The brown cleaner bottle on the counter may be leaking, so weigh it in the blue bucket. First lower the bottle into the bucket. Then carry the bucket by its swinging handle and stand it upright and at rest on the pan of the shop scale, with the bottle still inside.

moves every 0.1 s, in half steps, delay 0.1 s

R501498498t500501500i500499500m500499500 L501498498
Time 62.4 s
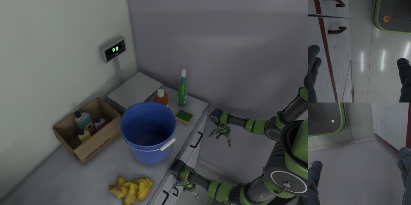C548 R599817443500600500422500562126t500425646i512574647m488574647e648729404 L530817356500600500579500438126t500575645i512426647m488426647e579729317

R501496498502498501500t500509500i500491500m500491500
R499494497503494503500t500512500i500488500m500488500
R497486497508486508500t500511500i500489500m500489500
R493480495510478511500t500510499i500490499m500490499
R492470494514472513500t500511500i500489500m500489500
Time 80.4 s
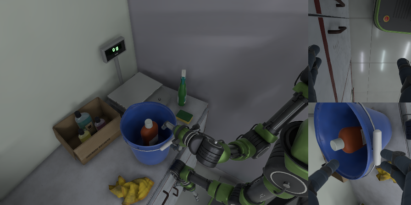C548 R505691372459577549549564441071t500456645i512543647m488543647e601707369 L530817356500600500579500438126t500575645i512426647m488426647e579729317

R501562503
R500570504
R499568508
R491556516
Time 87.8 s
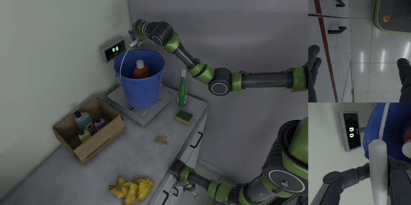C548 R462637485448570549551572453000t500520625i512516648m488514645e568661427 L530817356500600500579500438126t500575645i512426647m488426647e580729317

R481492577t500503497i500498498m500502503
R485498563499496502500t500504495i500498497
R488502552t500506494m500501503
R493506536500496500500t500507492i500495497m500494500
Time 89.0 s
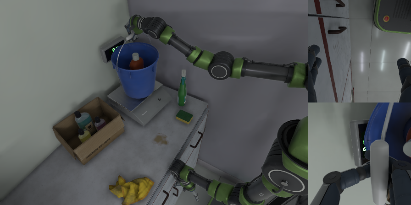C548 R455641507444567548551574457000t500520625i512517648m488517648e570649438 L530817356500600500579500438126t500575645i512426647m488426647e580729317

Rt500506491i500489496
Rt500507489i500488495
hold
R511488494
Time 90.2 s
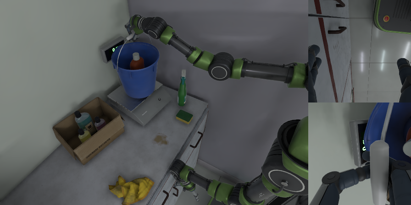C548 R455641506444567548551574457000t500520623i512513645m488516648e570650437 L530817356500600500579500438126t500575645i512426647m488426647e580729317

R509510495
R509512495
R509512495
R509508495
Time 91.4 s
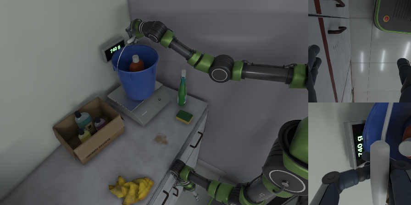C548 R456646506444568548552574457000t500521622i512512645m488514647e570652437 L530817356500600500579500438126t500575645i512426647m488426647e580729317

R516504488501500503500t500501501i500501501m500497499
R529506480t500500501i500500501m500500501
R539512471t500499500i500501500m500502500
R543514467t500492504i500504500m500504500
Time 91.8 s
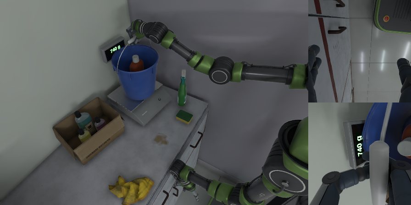C548 R457647505443567548551575457000t500520623i512513646m488514647e571657437 L530817356500600500579500438126t500575645i512426647m488426647e580729317

R544518465t500485509i500508500m500507499
R544520465t500472516i500517501m500514499
R543524467t500461517i500524501m500520499
R543524467t500460514i500525501m500522500
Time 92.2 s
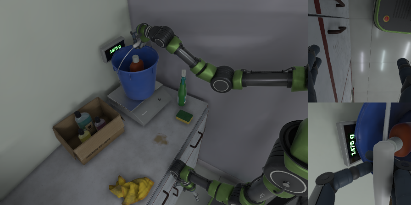C548 R464649499443566548551575457000t500506632i512521646m488522647e573668434 L530817356500600500579500438126t500575645i512426647m488426647e580729317

R543526467t500465507i500516500
R546526465t500477503i500507500m500509500
R553526460t500487501
R560526452t500494500
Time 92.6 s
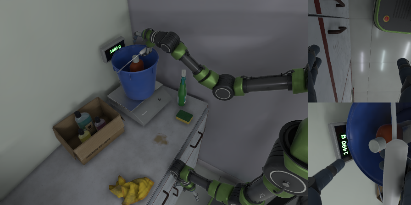C548 R471654493443567548551575457066t500460645i512543647m488543647e578681430 L530817356500600500579500438126t500575645i512426647m488426647e580729317

R565528446
R568534445
R564538449t500499500
R554544456
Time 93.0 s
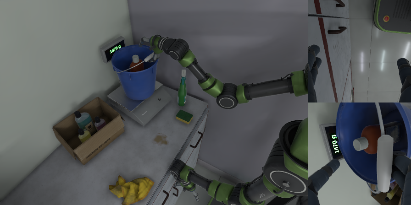C548 R481659484443567548551575457070t500457645i512543647m488544647e585693425 L530817356500600500579500438126t500575645i512426647m488426647e580729317

R538548469
R523554482
R511552494
R505550498
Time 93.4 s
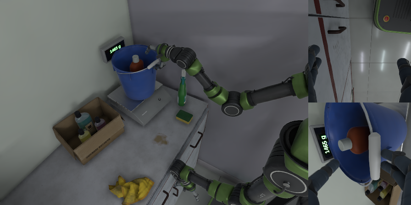C548 R487667480443567548551575457070t500456645i512543647m488544647e589699422 L530817356500600500579500438126t500575645i512426647m488426647e579729317

R503544499
R503540499i500499500
R508534497
R515528491
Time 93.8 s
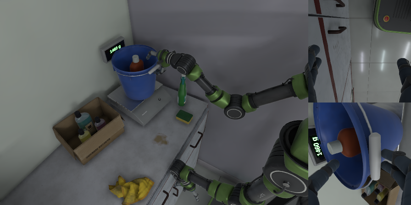C548 R487675479443567548551574457071t500456645i512544647m488544647e593703421 L530817356500600500579500438126t500575645i512426647m488426647e579729317

R523514482m500499500
R531496474
R540468468
R547442464
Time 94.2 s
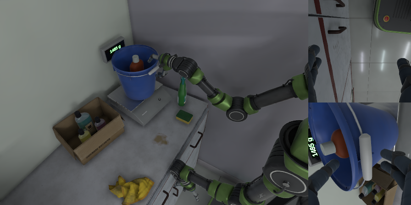C548 R491678476443567548551574457070t500456645i512543647m488544647e596707419 L530817356500600500579500438126t500575645i512426647m488426647e579729317

R548416460
R548402460
R545402463
R540410469
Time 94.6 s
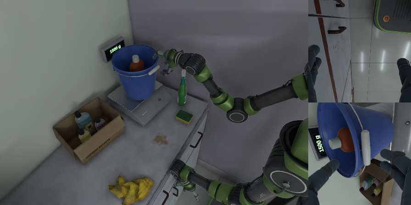C548 R497666471443567548551575457070t500456645i512543647m488543647e594705418 L530817356500600500579500438126t500575645i512426647m488426647e579729317

R531428474
R523448482
R516468489
hold
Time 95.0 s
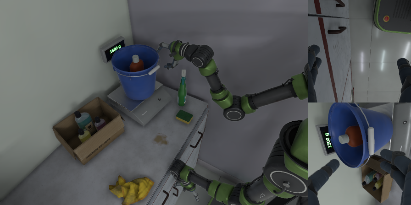C548 R503653466443567548551574457070t500456645i512543647m488543647e589701418 L530817356500600500579500438126t500575645i512426647m488426647e579729317

R505494498
hold
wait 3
R501500503
R500502504
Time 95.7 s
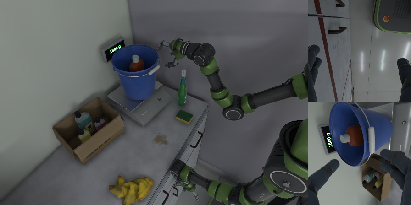C548 R503652466443567548551574457070t500456645i512543647m488543647e589700418 L530817356500600500579500438126t500575645i512426647m488426647e579729317

hold
R502500501
hold
hold
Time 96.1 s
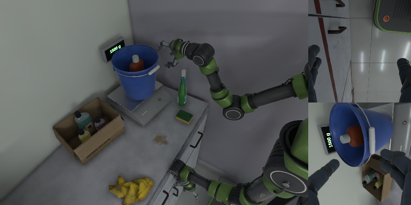C548 R503653466443567548551574457070t500456645i512543647m488543647e589700418 L530817356500600500579500438126t500575645i512426647m488426647e579729317

R503498499
hold
hold
hold
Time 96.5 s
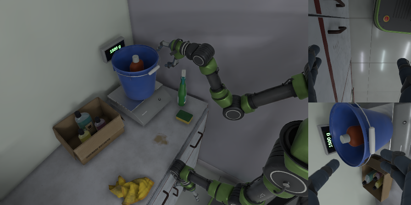C548 R503652466443567548551574457070t500456645i512543647m488543647e589700418 L530817356500600500579500438126t500575645i512426647m488426647e579729317

hold
hold
hold
hold
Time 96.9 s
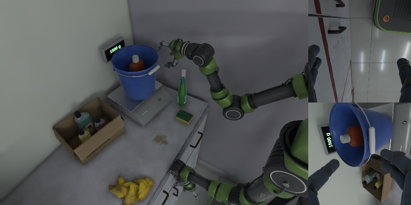C548 R503652466443567548551574457070t500456645i512543647m488543647e589700418 L530817356500600500579500438126t500575645i512426647m488426647e579729317

done
